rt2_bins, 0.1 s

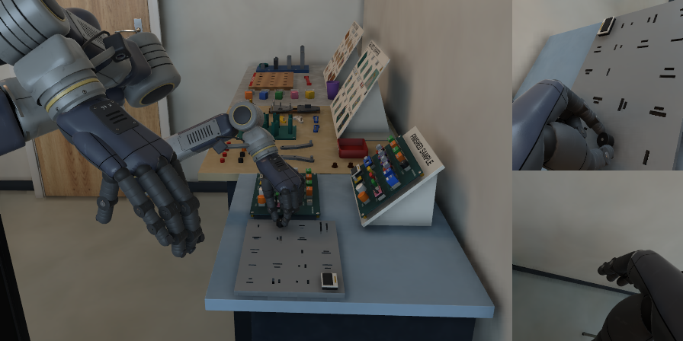R 370 -291 1098, 0 0 -100, 94 -34 0, 96, tips 15 -12 123, 21 106 124, 4 106 125, -13 107 122, -28 104 102. L 475 239 832, 3 -3 -100, -73 68 -5, 5, tips 15 -32 124, 16 -61 125, 7 -43 74, -10 -40 66, -22 -39 59. Base. Camera 546 -759 1355, -11 92 -38, 99 11 -3

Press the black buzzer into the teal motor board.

0 128 128 128 128 128 128 0 128 128 128 128 128 128 128 128 128 128 128 128 128 128 128 128 128 136 128 128 128 255 128 126 128 129 130 127 128 128 128 128 128 128 128 128 128 128 128 128
